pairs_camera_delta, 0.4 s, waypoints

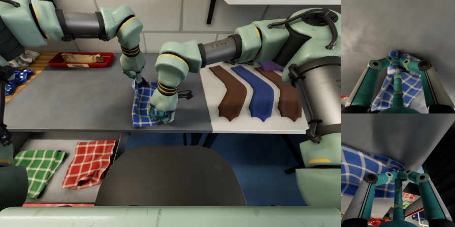R -41 16 496, -21 59 78, -21 75 -63, 3, tips 0 -11 144, 8 3 142, -8 5 142. L -156 -161 580, -12 38 92, 50 -77 39, 0, tips 0 9 143, 6 1 141, -6 -4 142. Base. Head 0 52. Camera 1201, 0 -62 -79

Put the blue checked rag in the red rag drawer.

R: position x=+0 y=+0 z=+0 grip=+15 thumb thumb_x=+0 thumb_y=+20 thumb_z=-13 index index_x=-26 index_y=-13 index_z=-21 middle middle_x=+25 middle_y=-15 middle_z=-20 | L: position x=+0 y=-10 z=+8 rotation rx=-1.6 ry=+1.1 rz=-0.8 grip=+18 thumb thumb_x=+0 thumb_y=-19 thumb_z=-12 index index_x=-24 index_y=+9 index_z=-18 middle middle_x=+24 middle_y=+14 middle_z=-19 | base forward=+0 left=+0 turn_left=+0.0 | head pan=+0.1 tilt=-0.1
